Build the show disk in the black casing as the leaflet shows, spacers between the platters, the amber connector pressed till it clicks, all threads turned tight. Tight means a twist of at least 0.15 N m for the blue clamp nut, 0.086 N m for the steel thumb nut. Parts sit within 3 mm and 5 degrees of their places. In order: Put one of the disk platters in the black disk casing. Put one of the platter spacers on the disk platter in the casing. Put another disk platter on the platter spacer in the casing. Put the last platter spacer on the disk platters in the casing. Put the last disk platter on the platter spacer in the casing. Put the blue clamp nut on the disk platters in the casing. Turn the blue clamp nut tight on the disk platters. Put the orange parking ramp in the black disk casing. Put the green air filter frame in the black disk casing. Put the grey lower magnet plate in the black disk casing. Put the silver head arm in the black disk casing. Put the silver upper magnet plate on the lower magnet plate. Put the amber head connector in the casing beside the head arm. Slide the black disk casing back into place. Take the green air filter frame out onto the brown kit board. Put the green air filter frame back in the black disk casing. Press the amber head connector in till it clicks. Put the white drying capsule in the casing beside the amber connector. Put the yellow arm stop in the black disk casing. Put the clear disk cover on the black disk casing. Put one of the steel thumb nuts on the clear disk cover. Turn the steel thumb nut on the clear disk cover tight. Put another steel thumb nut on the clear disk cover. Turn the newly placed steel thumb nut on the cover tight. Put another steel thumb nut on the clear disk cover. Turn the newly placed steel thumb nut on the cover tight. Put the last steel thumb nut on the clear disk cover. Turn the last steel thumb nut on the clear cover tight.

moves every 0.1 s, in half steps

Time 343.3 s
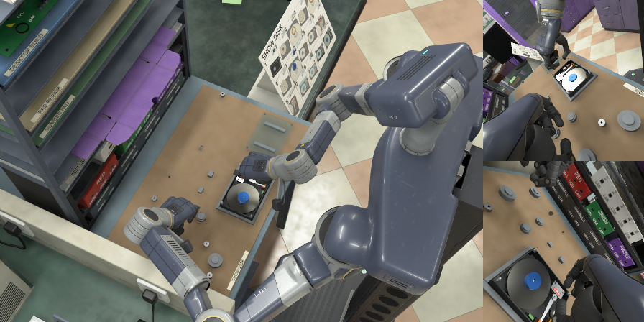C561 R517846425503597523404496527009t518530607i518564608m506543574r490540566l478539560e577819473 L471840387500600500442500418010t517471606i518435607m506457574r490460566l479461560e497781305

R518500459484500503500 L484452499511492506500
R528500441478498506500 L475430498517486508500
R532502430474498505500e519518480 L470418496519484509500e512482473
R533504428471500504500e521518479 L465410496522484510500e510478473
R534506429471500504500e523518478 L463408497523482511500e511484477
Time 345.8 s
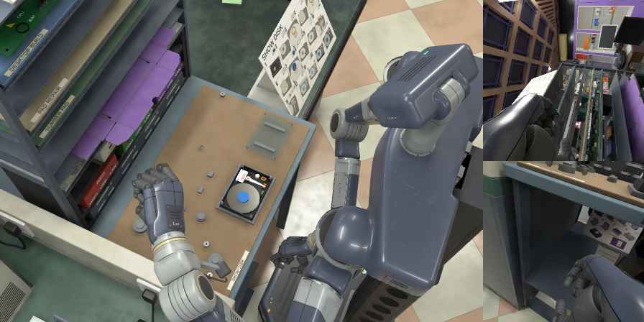C561 R545902377488592463404500529009t518530607i518564608m506543574r490540566l478539560e586828461 L463718356433546558471556423010t517471606i518435607m506457574r490460566l479461560e524767276

L558428464513494518500
L559428466513496518500e506510499
L556430468513496518500
R502500499 L552436469512496516500e500504500
L544450475509496514500e493504503
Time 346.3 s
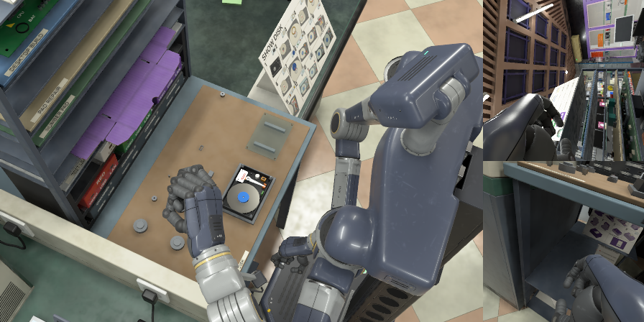C561 R545902377488592463404500529009t518530607i518564608m506543574r490540566l478539560e586828460 L476700347425529559465559427010t517471606i518435607m506457574r490460566l479461560e527768275

L530464484507496510500e495504503
L516482492e498502501
L508494498
hold
L503498503
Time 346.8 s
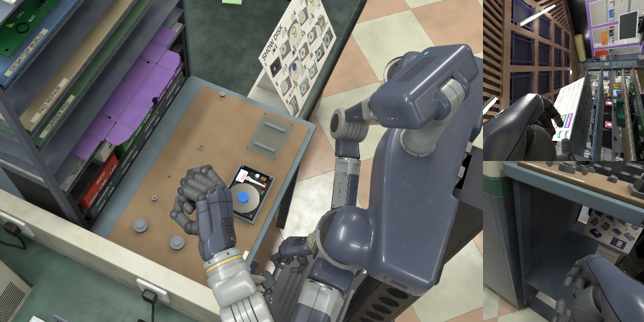C561 R545902377488592463404500529009t518530607i518564608m506543574r490540566l478539560e586828461 L480695345423524559464560428010t517471606i518435607m506457574r490460566l479461560e526768275

hold
hold
L506498504
hold
hold
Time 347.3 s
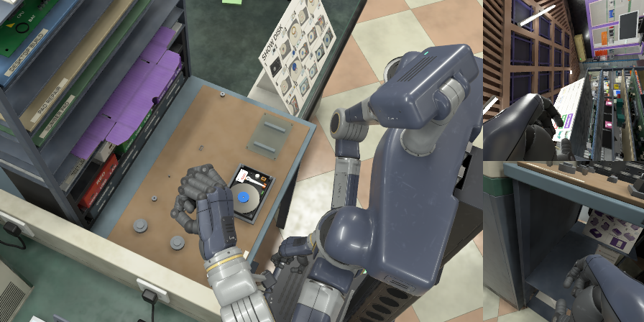C561 R545902377488592463404500529009t518530607i518564608m506543574r490540566l478539560e586828461 L480695345423524559464560428010t517471606i518435607m506457574r490460566l479461560e526768275

hold
hold
hold
R503502501 L505500502
R503506501 L505506502
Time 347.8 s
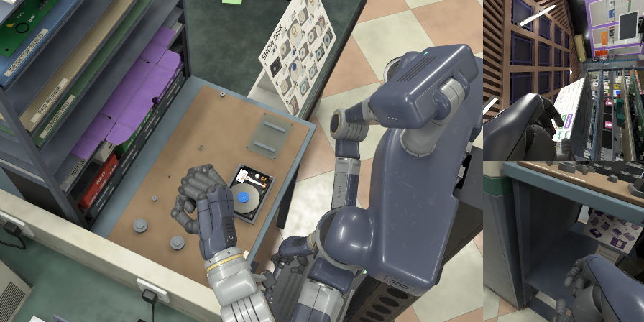C561 R545902377488592463404500529009t518530607i518564608m506543574r490540566l478539560e586828461 L480695345423524559464560428010t517471606i518435607m506457574r490460566l479461560e526768275

R503512501e502512499 L503512503e500514500
R501518502e500522500 L503518501e500520500
R501524502e500528500 L503524501e500524500
R503530501e500534500 L505530502e500530500
R503538501e500540500 L505536502e498538501
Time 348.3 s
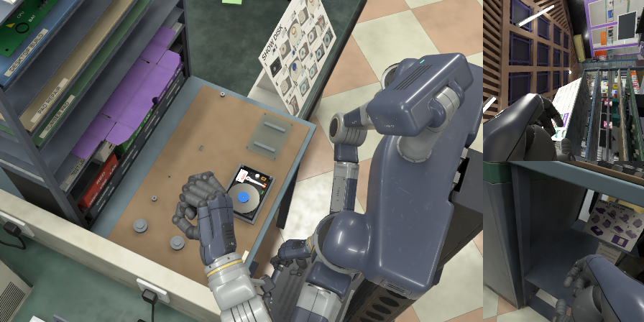C561 R545908377488592463404500529009t518530607i518564608m506543574r490540566l478539560e587834461 L480702345423524559464560428010t517471606i518435607m506457574r490460566l479461560e526774275

R502542499e501542497 L505540502e498542501
R500546500e503542497 L503546503e501548502
R503550501e502542495 L503550501e501552502
R503544501e501540497 L504542500e500544500
R502538499e500540500 L504536500e500538500
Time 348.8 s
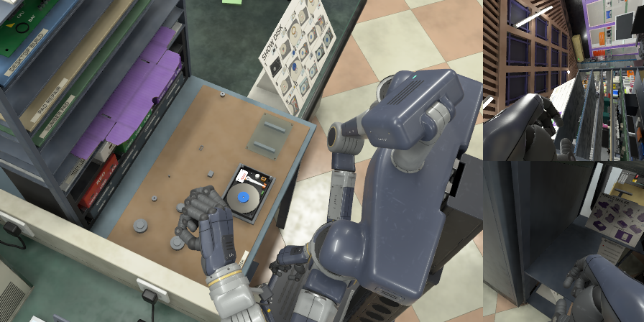C561 R545922377488592463404500529009t518530607i518564608m506543574r490540566l478539560e587845460 L480715345423524559464560428010t517471606i518435607m506457574r490460566l479461560e526787276

R503540501e500542500 L503538503e500540500
R503540501e500542500 L503540503e500542500
R501540502e500540500 L503540501e500542500
R501538502e500540500 L504538500e500538500
R503538501e500540500 L504538500e500540500
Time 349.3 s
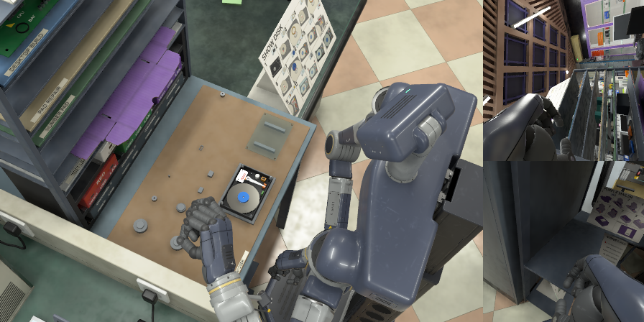C561 R545933377488592463404500529009t518530607i518564608m506543574r490540566l478539560e587857460 L480727345423524559464560428010t517471606i518435607m506457574r490460566l479461560e526798275

R502538499e500540500 L504536500e498538501
R502540499e501540497 L503540503e498542501
R503540501e502540499 L503540503e500540500
R501538502e500540500 L503536501e500538500
R501536502e498540501 L504536500e500538500
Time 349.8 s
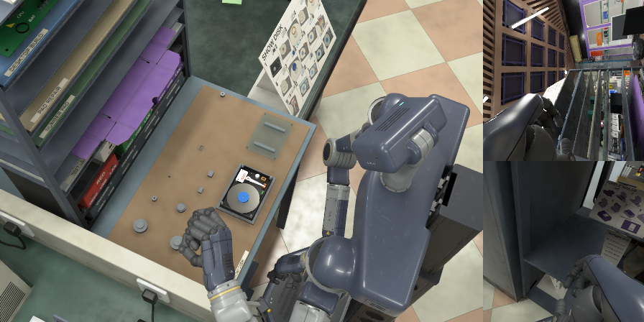C561 R545944377488592463404500529009t518530607i518564608m506543574r490540566l478539560e587868460 L480738345423524559464560428010t517471606i518435607m506457574r490460566l479461560e526809275

R502540499e500540500 L505540502e500542500
R502542499e501542497 L503540503e500542500
R503540501e500542500 L503538501e500540500
R501538502e501542502 L503538501e500538500
R501540502e500542500 L504540500e500542500
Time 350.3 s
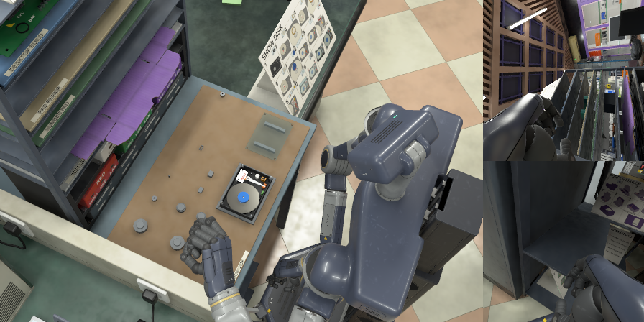C561 R545955377488592463404500529009t518530607i518564608m506543574r490540566l478539560e587879460 L480748345423524559464560428010t517471606i518435607m506457574r490460566l479461560e526820275

R502540499e500542500 L504540500e500542500
R502542499e499542498 L503542501e500544500
R502540499e500542500 L503540503e498540501
R501542502e500542500 L503540503e498542501
R501542502e502542499 L503540501e500542500
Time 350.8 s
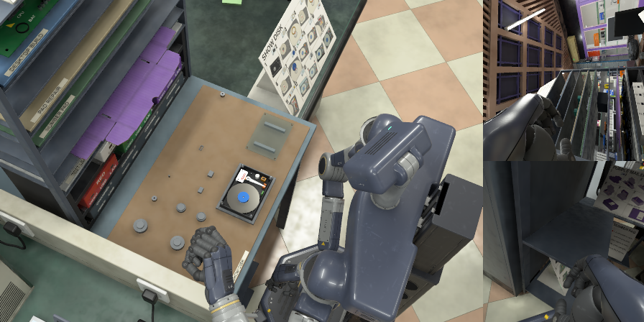C561 R545968377488592463404500529009t518530607i518564608m506543574r490540566l478539560e587891460 L480761345423524559464560428010t517471606i518435607m506457574r490460566l479461560e526832276

R501540502e500540500 L503538501e500540500
R502540499e500540500 L504538500e500540500
R502540499e500540500 L504540500e500542500
R501540502e500540500 L503540501e500542500
R501538502e500540500 L503538503e500540500
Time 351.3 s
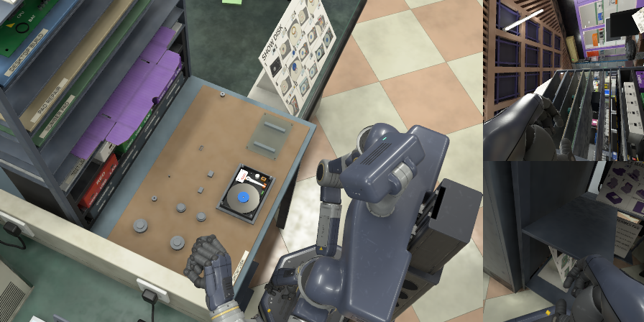C561 R545979377488592463404500529009t518530607i518564608m506543574r490540566l478539560e587902460 L480772345423524559464560428010t517471606i518435607m506457574r490460566l479461560e526843276

R501538502e500540500 L503536503e500538500
R502538499e500540500 L503538501e500540500
R502540499e500540500 L503540501e500542500
R502538499e500540500 L504538500e500540500
R501538502e500540500 L504536500e500538500
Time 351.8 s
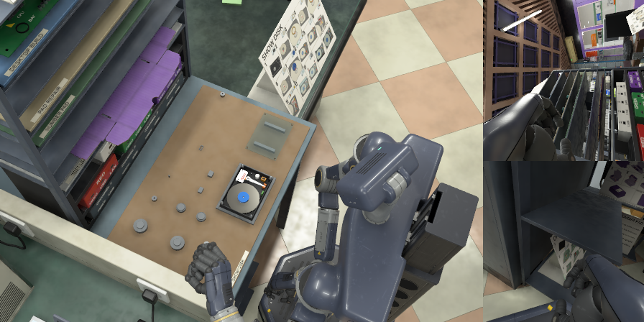C561 R545990377488592463404500529009t518530607i518564608m506543574r490540566l478539560e587913460 L480783345423524559464560428010t517471606i518435607m506457574r490460566l479461560e526854275

R501538502e500540500 L503538501e500540500
R500540500e500540500 L503538501e500540500
R500536500e500540500 L503536501e500538500
R502530499e499538503 L503530503e497532499
R503524501e497534503 L503524503e497526499
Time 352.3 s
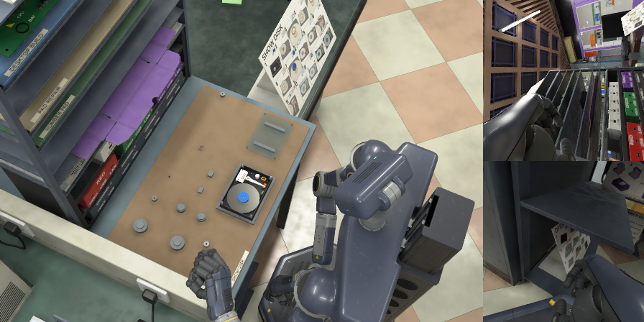C561 R545999377488592463404500529009t518530607i518564608m506543574r490540566l478539560e587924460 L480793345423524559464560428010t517471606i518435607m506457574r490460566l479461560e526865275

R501520502e499524503 L503516501e500518500
R501512502e500514500 L504510500
L504506500
R500502500
hold
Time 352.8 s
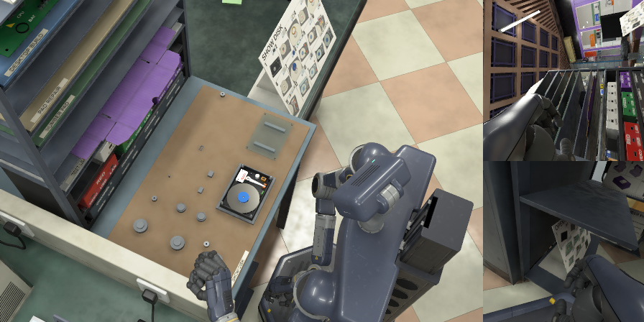C561 R545999377488592463404500529009t518530607i518564608m506543574r490540566l478539560e586928461 L480795345423524559464560428010t517471606i518435607m506457574r490460566l479461560e526867275

hold
hold
hold
R497516499496510502500
R492534497493518503500
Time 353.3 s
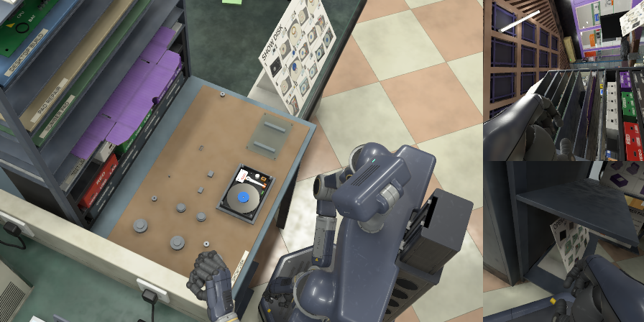C561 R544999377486591462406500534009t518530607i518564608m506543574r490540566l478539560e588928459 L480795345423524559464560428010t517471606i518435607m506457574r490460566l479461560e526867275

R491542495491520504500
R491544495491522504500
R489546496489524505500
R490546498490522507500
R493540499492520506500
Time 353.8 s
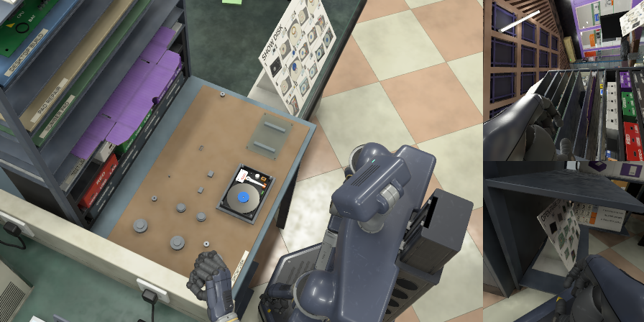C561 R541999375474587458415500552009t518530607i518564608m506543574r490540566l478539560e601933446 L480795345423524559464560428010t517471606i518435607m506457574r490460566l479461560e526867275

R497532497495516503500
R497518499496510502500
hold
R500500500
hold
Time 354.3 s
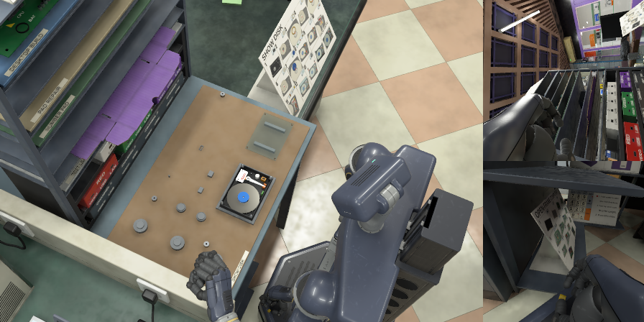C561 R540999375471586458418500557009t518530607i518564608m506543574r490540566l478539560e610933436 L480795345423524559464560428010t517471606i518435607m506457574r490460566l479461560e526867275

hold
hold
hold
hold
R499498503
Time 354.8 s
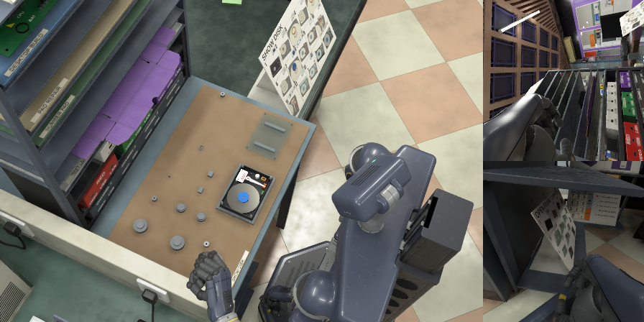C561 R540999375470586458418500558009t518530607i518564608m506543574r490540566l478539560e610933436 L480795345423524559464560428010t517471606i518435607m506457574r490460566l479461560e526867275

hold
hold
hold
R500508500
R502516499500502500500
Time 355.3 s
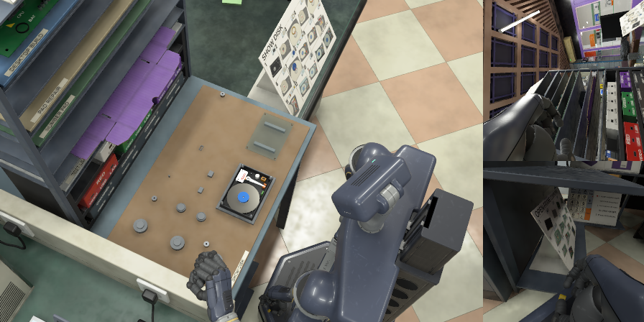C561 R540999375470586458418500558009t518530607i518564608m506543574r490540566l478539560e610933435 L480795345423524559464560428010t517471606i518435607m506457574r490460566l479461560e526867275

R502514499
R500508500
R500506500
hold
hold
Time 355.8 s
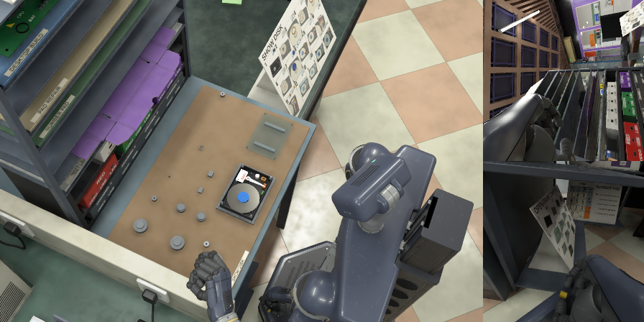C561 R540999375470586458419500558009t518530607i518564608m506543574r490540566l478539560e612932431 L480795345423524559464560428010t517471606i518435607m506457574r490460566l479461560e526867275

R501500502
Rt500505499i501495500
hold
Rt500505500i501495500
Rt500502500i500495500
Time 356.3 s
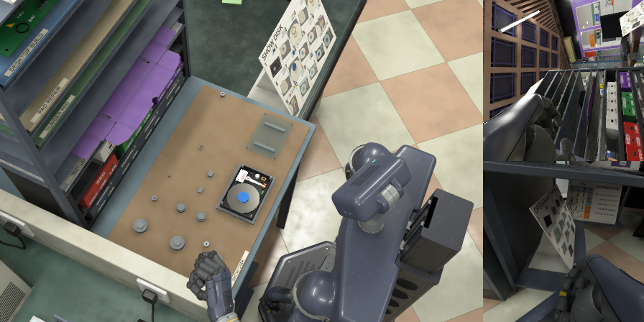C561 R540999375470586458419500558001t518535606i519559608m506543574r490540566l478539560e612932431 L480795345423524559464560428010t517471606i518435607m506457574r490460566l479461560e526867275

Ri500495500
Rt500501500i500495500
Rt500502500i501495500
Rt500503500i501496500
Rt500503500
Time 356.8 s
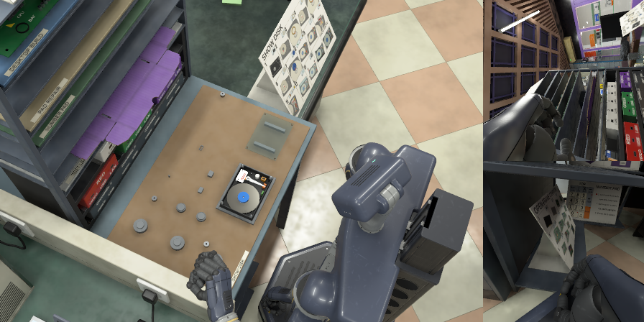C561 R540999375470586458419500558000t518537606i519552608m506543574r490540566l478539560e612932431 L480795345423524559464560428010t517471606i518435607m506457574r490460566l479461560e526867275

Rt500504500
Rt500504500
Rt500504500
Rt500501499i500497498l500500499
Rt500501499i500496498m500500498r500500498l500500498
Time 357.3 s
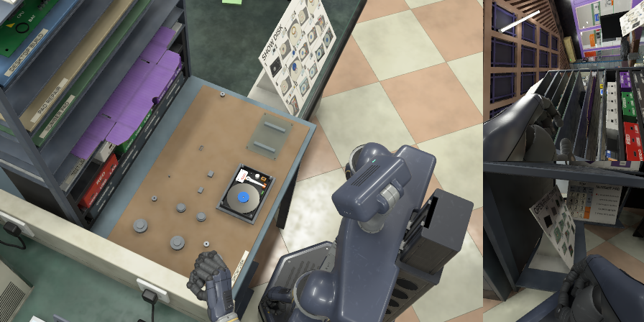C561 R540999375470586458419500558000t518541606i519552608m506543574r490540566l478539559e612932431 L480795345423524559464560428010t517471606i518435607m506457574r490460566l479461560e526867275

Rt500502498i501495497m500500497r500500497l501500497
R501498502m500500497
R501490502m500500497r500500497l501501497
R500482500t500502499i500497498l500501499
R500476500503498501500t500496501i499504499m500500501r500500501l500500501
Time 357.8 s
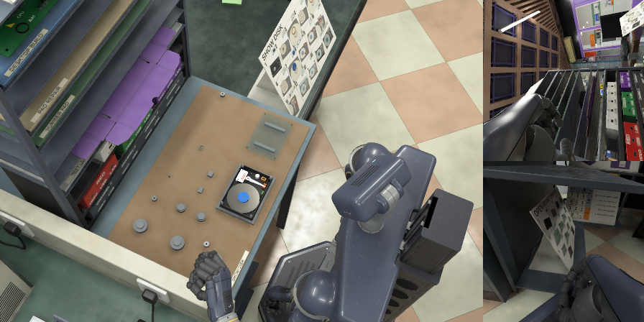C561 R540999375470586458419500558000t518540606i520551608m506543570r490540562l479540556e611933434 L480795345423524559464560428010t517471606i518435607m506457574r490460566l479461560e526868275

R500478500509488500500t500491501i498511500m500500504
R499486498517474503500t500489502i498513501
R499494498524462504500r500500502l500500502
R499496498528458504500t499496500i499505500r500500502
R499496498528456504500l500500502
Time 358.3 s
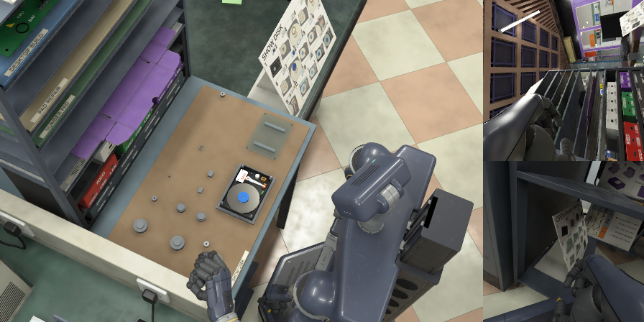C561 R540999375478593469405488530010t517529607i517565608m506543574r490540565l479539559e605933442 L480795345423524559464560428010t517471606i518435607m506457574r490460566l479461560e526867275

R501496497528456504500t500500499
R499496498528456504500
R500498496528454504500
R500498496529454506500e485498516
R501498497529456506500
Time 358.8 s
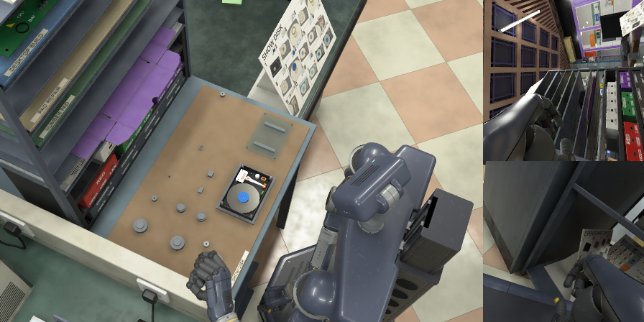C561 R540999375483598486402482488010t518529607i517565608m506543574r490540566l479539560e598932448 L480795345423524559464560428010t517471606i518435607m506457574r490460566l479461560e526868275

R499496498528456504500
R501496497530456504500
R501498497531456505500
R503498497529456506500
R502498499528456504500
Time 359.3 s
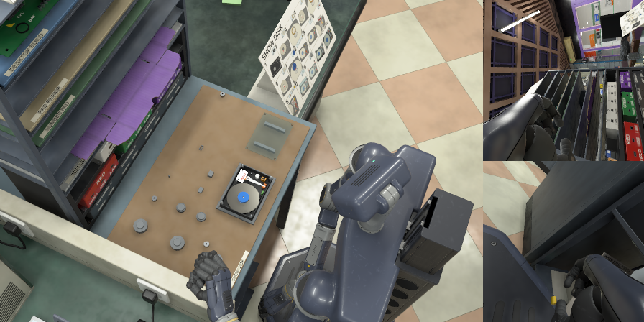C561 R540999375479597509420488441010t518529607i517565608m506543574r490540566l479539560e593931451 L480795345423524559464560428010t517471606i518435607m506457574r490460566l479461560e526867275

R502498499528456504500
R503498497526460503500
R503500497521466503500
R502500499514478502500
hold
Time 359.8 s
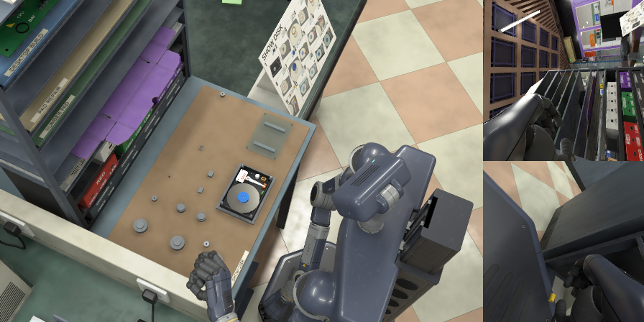C561 R540999375473594520441500419010t518529607i517565608m506543574r490540566l479539560e585930452 L480795345423524559464560428010t517471606i518435607m506457574r490460566l479461560e526867275

R501498502501498502500
hold
R500500500500500500500
hold
hold
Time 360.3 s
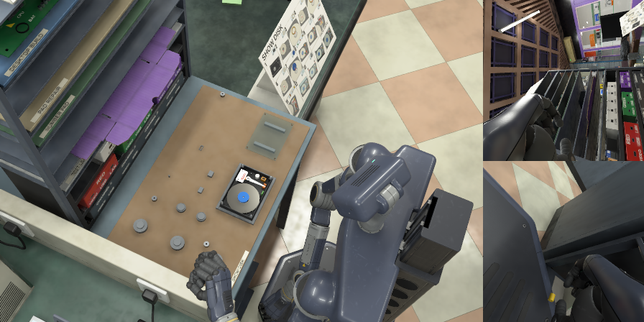C561 R540999375472594520442500419010t518529607i517565608m506543574r490540566l479539560e585930452 L480795345423524559464560428010t517471606i518435607m506457574r490460566l479461560e526867275

R500506504491498486500
R496512506482496475500
R493514508481496473500
R494514507482498475500
R495510504489498485500
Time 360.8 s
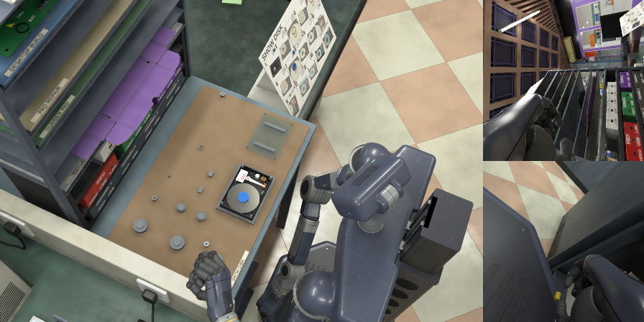C561 R539999376491599506444500417010t518529607i517565608m506543574r490540566l479539560e576926457 L480795345423524559464560428010t517471606i518435607m506457574r490460566l479461560e526868275

R499510503495500494500
R503510501
R503510501
R500506500
R500504500
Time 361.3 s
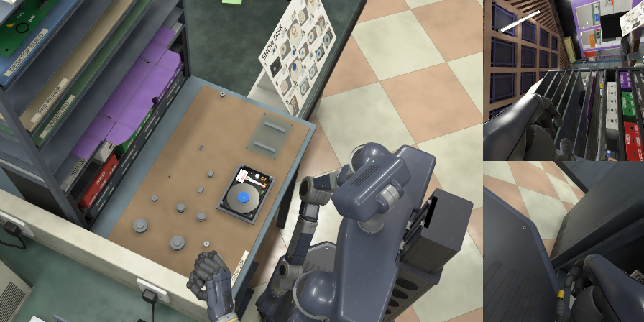C561 R539999376493600505444500417010t518529607i517565608m506543574r490540566l479539560e576926456 L480795345423524559464560428010t517471606i518435607m506457574r490460566l479461560e526867275

hold
hold
hold
hold
hold
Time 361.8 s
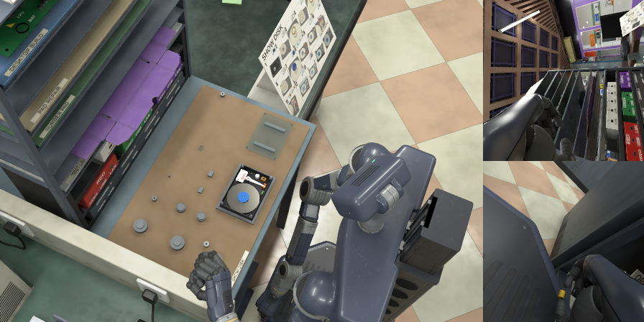C561 R539999376493600505444500417010t518529607i517565608m506543574r490540566l479539560e576926455 L480795345423524559464560428010t517471606i518435607m506457574r490460566l479461560e526868275

Rt500502500i500498500
Rt500505500i501495500
hold
Ri501495500
Ri500495500
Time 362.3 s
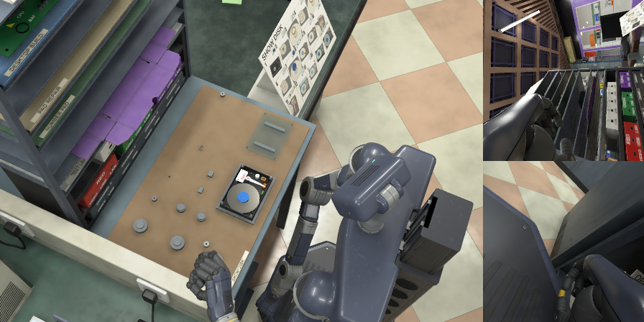C561 R539999376493600505444500417003t518533607i518560608m506543574r490540566l479539560e576926455 L480795345423524559464560428010t517471606i518435607m506457574r490460566l479461560e526868275

Rt500501500i500495500
Rt500502500i500495500
Rt500503500i501495500
Rt500500499i500498499
Rt501502498i501496497m500500497r500500497l500500497
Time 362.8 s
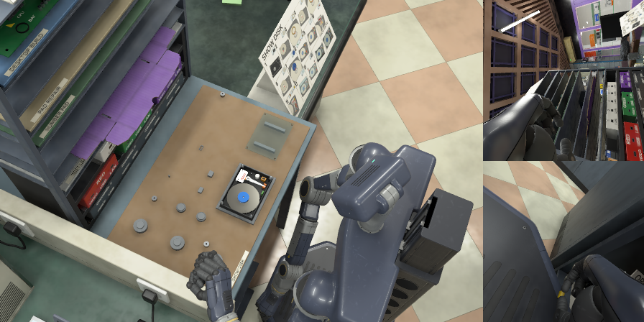C561 R539999376493600505444500417000t518534607i518556609m506543574r490540566l479539560e576926455 L480795345423524559464560428010t517471606i518435607m506457574r490460566l479461560e526867275

Rl501500497
Rt500505498i501495498m500500497r500500497
Rm500500497r500500497l501501498
Rm500500497r500500497l500500498
Rm500500497l500500498
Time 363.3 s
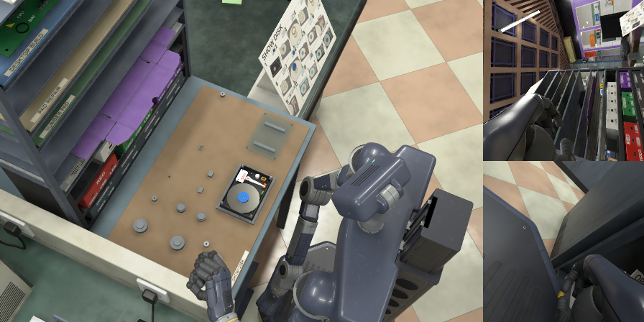C561 R539999376493600505444500417000t518534607i519556609m506543568r490540561l479540555e576926455 L480795345423524559464560428010t517471606i518435607m506457574r490460566l479461560e526868275

Rm500500497r500501497l500500498
R500498500
R500494500
R500488500m500501498r499501499l500501499
R500484500
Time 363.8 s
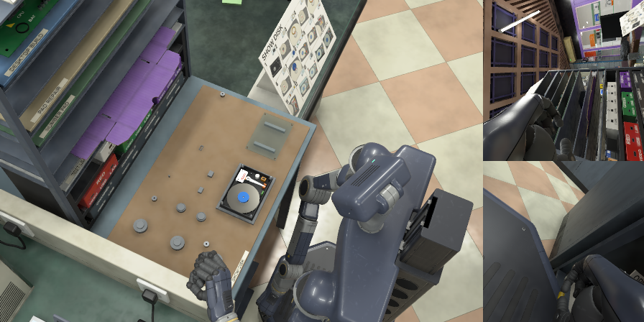C561 R539999376493600505444500417001t517534607i519555609m506544565r490541558l479540553e575926456 L480795345423524559464560428010t517471606i518435607m506457574r490460566l479461560e526868275

R503478501
R503474501501500502500
R509468500504500505500e498494514
R516464501509502509500e511500515
R521462502509504514500e524506513
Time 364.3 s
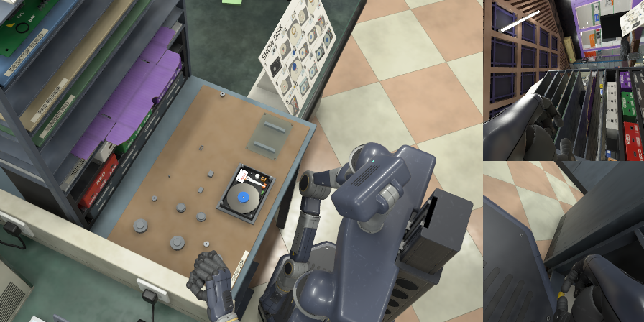C561 R541999376489599508443501418001t517534607i519555609m506544564r490541558l478541553e576924460 L480795345423524559464560428010t517471606i518435607m506457574r490460566l479461560e526868275

R525462502509506516500
R523462503511506515500
R521466502510504513500
R513478500506502508500
hold
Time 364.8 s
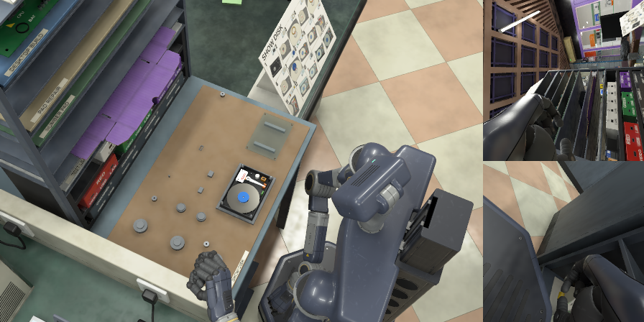C561 R546999377478596516440500420001t517534607i519555609m506544564r490541558l478541553e581926462 L480795345423524559464560428010t517471606i518435607m506457574r490460566l479461560e526868275

hold
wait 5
R503500501
Re521506497
Re538512496
R500500500e540512495
